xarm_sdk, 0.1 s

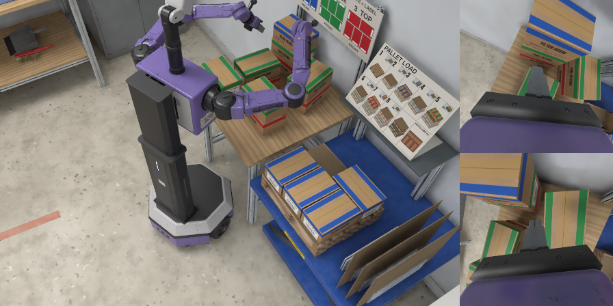R 662 -254 328, 48 17 -86, 10 -99 -14, 0. L 657 -4 324, 60 -23 -76, -14 -97 19, 0. Base. Camera -854 -1045 1705, 46 39 -80, 63 -78 -2
right.set_servo_cartesian([662.4, -253.6, 328.0, -171.0, -29.1, 1.1])
right.set_gripper_position(0)
left.set_servo_cartesian([657.0, -3.9, 324.1, 166.0, -38.0, 0.8])
left.set_gripper_position(0)
base.move(0.0, 0.0, 0.0)

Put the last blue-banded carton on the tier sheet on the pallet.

right.set_servo_cartesian([661.7, -255.4, 328.1, -170.9, -29.1, 1.1])
right.set_gripper_position(45)
left.set_servo_cartesian([656.6, -6.3, 324.7, 166.2, -38.1, 0.7])
left.set_gripper_position(4)
base.move(51.2, -2.2, -5.4)
